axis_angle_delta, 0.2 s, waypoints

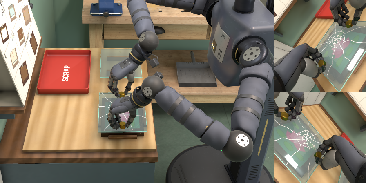R 505 55 68, 0 -1 -100, 99 16 0, 15, tips 16 32 123, 21 64 125, 4 61 124, -12 58 122, -28 60 109. L 531 231 68, 0 0 -100, -83 56 0, 15, tips 15 -33 124, 22 -63 125, 4 -63 125, -12 -59 122, -28 -61 109. Base. Camera 755 1415 1092, -18 -79 -59, -98 20 3

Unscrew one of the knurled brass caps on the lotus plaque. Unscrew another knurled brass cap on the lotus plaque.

right position: 0.2 0.0 0.1; rotation: 0.02 0.01 1.00 26.8; gripper: 0.0; thumb: 0.1 2.1 -0.7; index: 0.0 -1.3 -0.4; middle: 0.0 -0.4 -0.1; ring: 0.0 0.0 0.0; little: 0.0 0.0 0.0
left position: 0.2 -0.1 0.1; rotation: 0.00 0.00 1.00 26.3; gripper: 0.1; thumb: 0.2 -2.1 -0.8; index: -0.2 1.3 -0.5; middle: 0.0 0.7 -0.3; ring: 0.0 0.1 0.0; little: 0.0 0.1 0.0
base: 0.0 0.0 0.0
